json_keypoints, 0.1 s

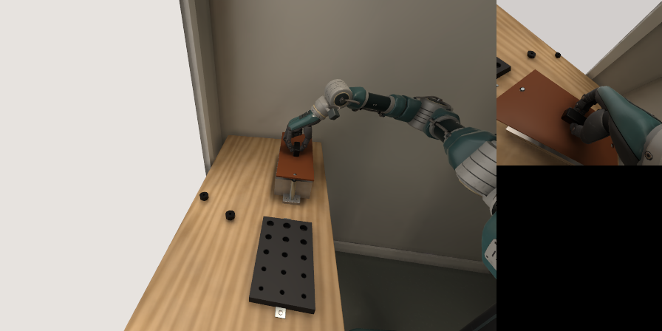R 424 -480 994, 1 1 -100, 99 -11 1, 17, tips 16 30 124, 24 62 126, 7 62 125, -11 43 56, -22 42 51. Base. Camera 545 248 1439, 6 -81 -59, -100 -6 -1
{"arm": {"points": [422.7, -481.5, 1114.5, 405.5, -477.7, 994.4, 442.1, -481.8, 994.6], "thumb": [15.9, 29.9, 124.0], "index": [24.0, 61.8, 125.6], "middle": [6.5, 61.6, 125.0], "ring": [-10.5, 42.7, 55.8], "little": [-22.0, 41.6, 50.6]}, "base": [0.0, 0.0, 0.000]}

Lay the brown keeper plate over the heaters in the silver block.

{"arm": {"points": [423.6, -481.5, 1110.3, 413.6, -478.4, 990.2, 435.7, -480.9, 990.4], "thumb": [17.3, 48.7, 118.1], "index": [22.3, 52.9, 122.4], "middle": [5.8, 51.6, 120.5], "ring": [-9.9, 42.2, 55.6], "little": [-21.6, 41.6, 50.5]}, "base": [-0.2, -0.2, 0.000]}
